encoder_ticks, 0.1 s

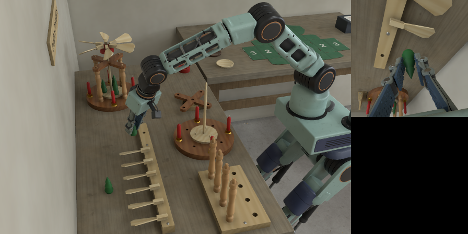R joints -15 42 -19 74 -9 53 65, 685 -48 124, 22 -33 -92, 84 55 1, 23. Torso joints 297. Base. Camera 823 1000 900, -22 -79 -58, -96 27 -1
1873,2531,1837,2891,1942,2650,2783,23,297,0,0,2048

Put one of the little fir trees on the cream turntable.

1817,2511,1775,2918,1956,2732,2963,0,297,0,0,2048
